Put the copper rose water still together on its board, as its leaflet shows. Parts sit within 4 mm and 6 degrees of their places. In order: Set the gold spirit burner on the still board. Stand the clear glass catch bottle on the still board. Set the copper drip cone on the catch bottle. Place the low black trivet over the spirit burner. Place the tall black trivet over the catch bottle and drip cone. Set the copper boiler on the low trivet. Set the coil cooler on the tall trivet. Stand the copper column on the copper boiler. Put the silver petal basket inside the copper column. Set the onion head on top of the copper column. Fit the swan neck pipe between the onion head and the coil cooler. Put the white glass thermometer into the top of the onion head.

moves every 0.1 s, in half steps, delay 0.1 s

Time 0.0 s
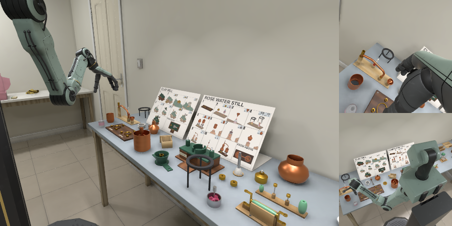C516 R390555590500600500577500564115t519487648i527625649m505626650r484626645e366549498

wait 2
Ri501500500m501500500r500488501
Ri502500500m502500500r500451492
Ri503500500m502500500r502429465
Rm502500500r503438437
Rr503470443
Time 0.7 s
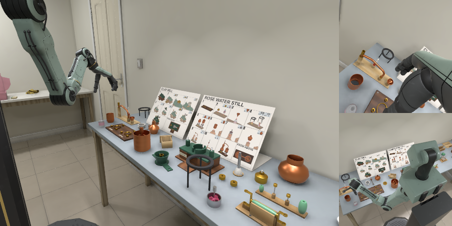C516 R390555590500600500577500564115t519487648i529625649m507626650r483578637e366549498

hold
Rr500500491
Ri500499500r500500498
R504502493t500504501i500494501m500496500
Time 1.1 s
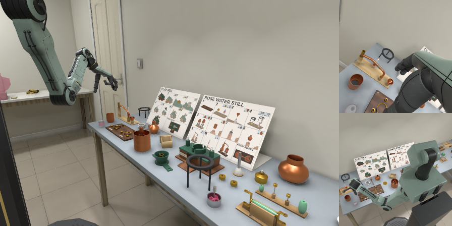C516 R390555590500600500577500564115t519487647i530625649m508626650r486548580e366549498

R512508484t500507501i500491501m500493500
R523516467500498500500t500510501i500489500m500490500
R536522449500496500500t500510500i500489500m500489500
R547528435500496500500t500511500i500489500m500489500
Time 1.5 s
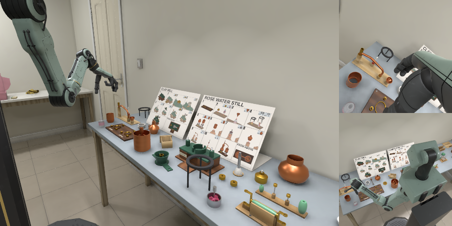C516 R393557586500600500576500565104t520494649i530615650m508619650r486548580e367550494

R553534427500494500500t500511500i501490500m500489500
R551534426500494500500t500511500i500490500m500489500
R547530432500494500500t500505500i500496500m500490500
R537524448t500504500i500496500m500495500
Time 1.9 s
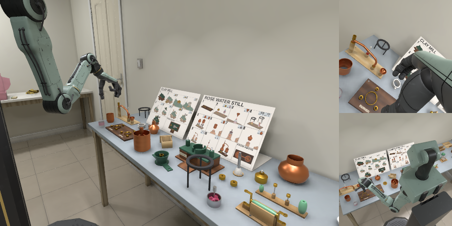C516 R405564569500600500573500569074t520509649i531601650m508603650r486548580e368555474

R524518465t500504500m500496500
R513510482
Rt500502500i500499500
Rt500508500i500495500m500495499r500501498
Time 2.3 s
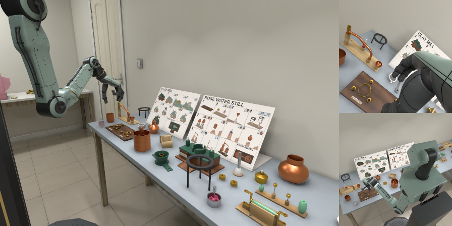C516 R410568563499600500572500569067t520512649i531598650m508599650r486548580e367555469

Rt500501500i500499500m500499500r500501500
Ri500501500m500501500
Rr500500501 B505500500
B516500500
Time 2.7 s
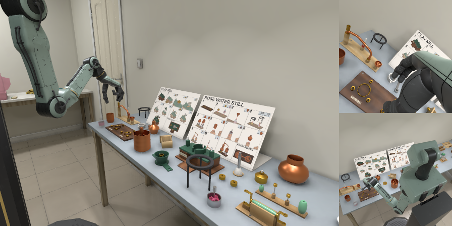C516 R410568563500600500572500569063t520515649i531597650m508597650r486549580e368555470

B529500500
B537500500
B535500500
B524500500
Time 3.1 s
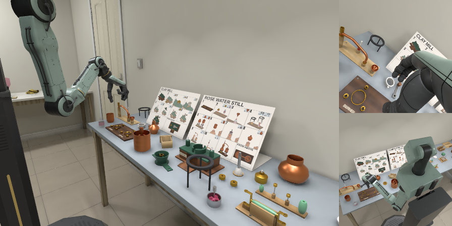C516 R420568571500600500572500569065t520514649i531598650m508598650r486549580e379555479

R494496494 B510500499
B501500495
B499500488
B500500479
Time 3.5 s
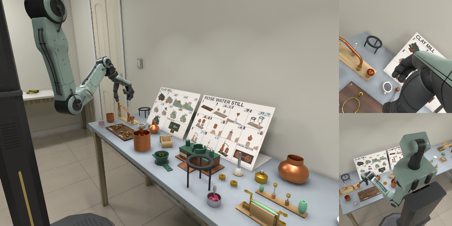C516 R424567573500600500573500568065t520514649i531598650m508598650r486549580e381555480

B500500471
B500500464
R499498497 B500500457
B500500451
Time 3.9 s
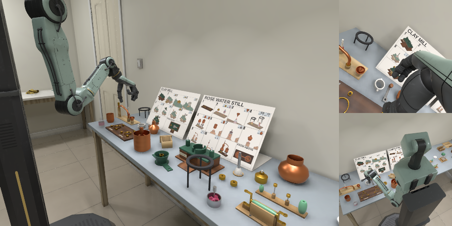C516 R435568567500600500579500561065t520514649i531598650m508598650r486549580e383555478

R501500498 B500500446
B500500441
B500500438
B500500435
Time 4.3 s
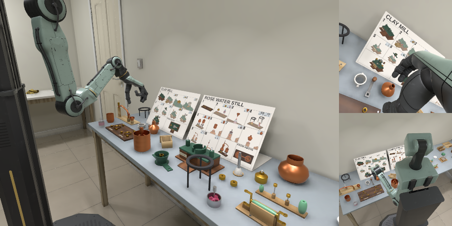C516 R453568552500600500588500547065t520514649i531598650m508598650r486549580e386555474

R499498498 B500500434
B500500435
B500500436
B500500437
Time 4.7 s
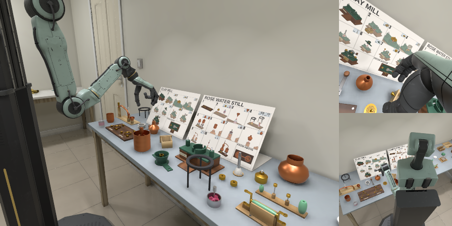C516 R470568532500600500596500528065t520514649i531598650m508598650r486549580e389555469

B500500440
B500500444
B500500449
B500500455
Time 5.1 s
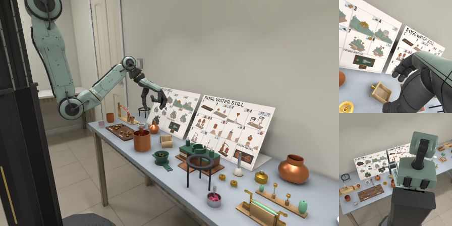C516 R480568514500600500599500512065t520514649i531598650m508598650r486549580e390555465

R500500502 B500500462
B500500469
B500500476
B500500484
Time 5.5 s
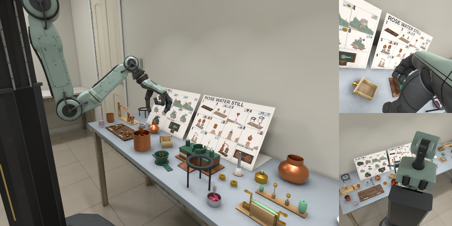C516 R487568498500600500600500499065t520514649i531598650m508598650r486549580e391555461

R498500502 B500500493
B504500499
B514500500
B525500500
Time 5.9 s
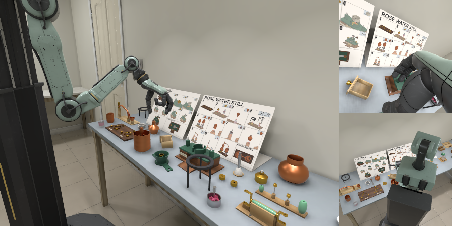C516 R488567495500600500600500497065t520514649i531598650m508598650r486549580e393555460

B536500501
B545500501
B551500501
B554500501
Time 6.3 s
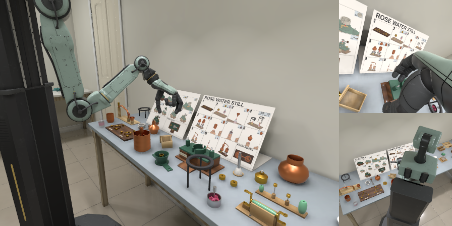C516 R505568494500600500600500497065t520514649i531598650m508598650r486549580e412555458

B555500501
B552500500
B546500500
B538500500
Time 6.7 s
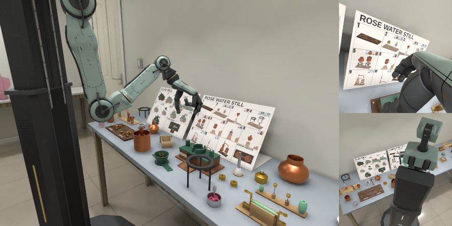C516 R526568492500600500600500497065t520514649i531598650m508598650r486549580e430555457

B528500500
B516500500
hold
hold
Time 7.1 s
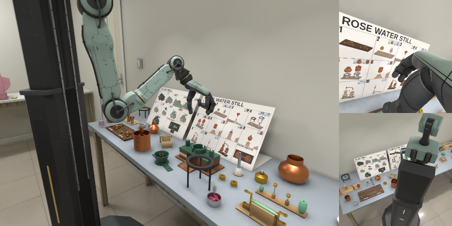C516 R539568491499600500600501497065t520514649i531598650m508598650r486549580e443555456

R504498491
R519502477
R538506460
R550508445500498500500
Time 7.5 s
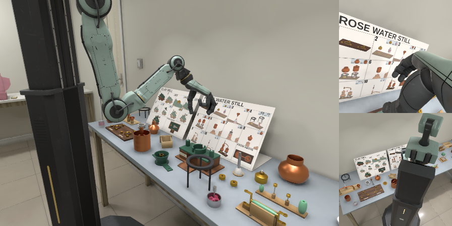C516 R542568488500600500600500497065t520514649i531598650m508598650r486549580e444555456

R558508433500496500500
R560508426500496500500
R564510423500494498500
R565512421500494498500
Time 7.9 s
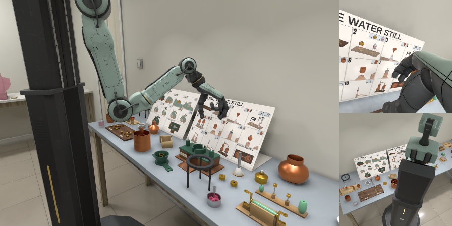C516 R553570475499600501600501500065t520514649i531598650m508598650r486549580e450555455

R565514421500494498500
R563514421498494499500
R559518422498492499500
R559522422500492498500
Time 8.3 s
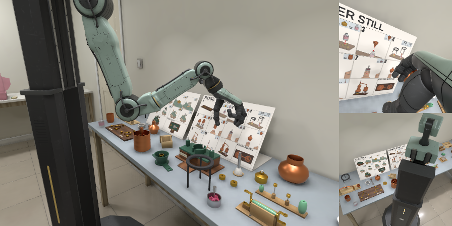C516 R569573455499600500600501506065t520514649i531598650m508598650r486549580e463552450

R559526422500494498500
R559528422500494498500
R558536426500494498500
R554546432499494496500
